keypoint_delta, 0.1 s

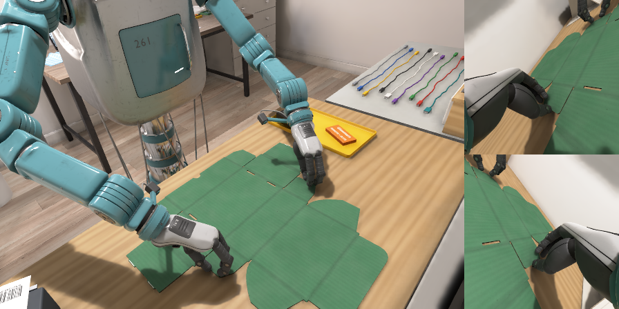R -75 518 345, 23 97 -6, 94 -24 -24, 15, tips 13 32 124, 21 61 125, 4 61 125. L 150 517 576, 7 97 -24, -26 25 93, 15, tips 14 -31 125, 21 -61 125, 4 -61 125. Base. Camera 537, -5 60 80, 100 8 0

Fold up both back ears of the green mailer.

R501499501502499502502499502t503500501i500500500m500500500 L499498499501498495498500503t502499500i500500500m500500500 B500500500
